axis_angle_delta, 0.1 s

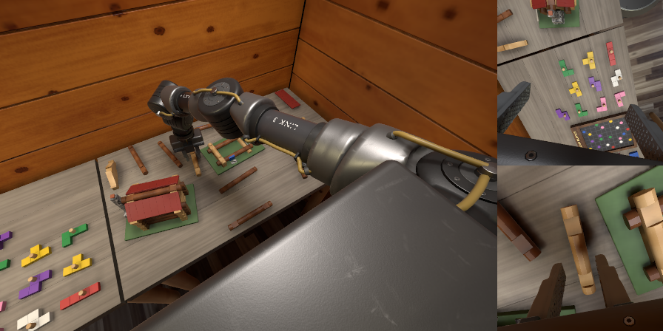R 650 -112 860, 1 0 -100, -19 -98 0, 36. L 509 298 1264, 0 0 -100, -85 53 0, 110. Base. Camera 112 -39 1501, 49 -30 -82, -53 -85 0

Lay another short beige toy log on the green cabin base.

right position: -0.1 0.2 -0.1; rotation: 0.08 0.32 -0.95 0.3
left position: 0.0 0.1 0.0
base: 0.0 0.0 0.0
